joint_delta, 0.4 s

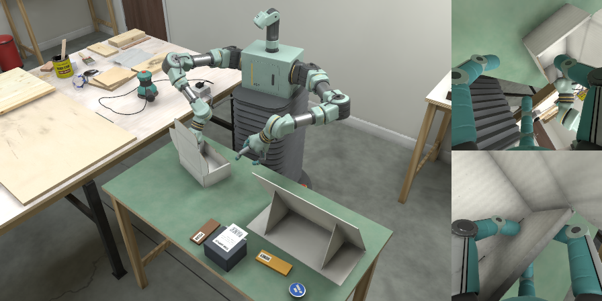R joints 107 26 -133 112 -151 71 -8, 579 -178 21, 58 -12 -81, -1 -99 14, 6, tips 0 -18 132, 5 6 130, -7 4 129. L joints 100 45 -101 88 -76 72 -8, 554 152 142, 5 -58 -81, 92 -30 27, 81, tips 0 49 147, 42 -24 147, -42 -24 147. Torso joints 282. Base. Camera 1721 837 1236, -65 -44 -62, -53 85 -4

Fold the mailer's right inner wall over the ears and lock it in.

R489516493500469453462498t500519487i482487481m521488482 L483456507356542580406499t500500500i500500500m500500500
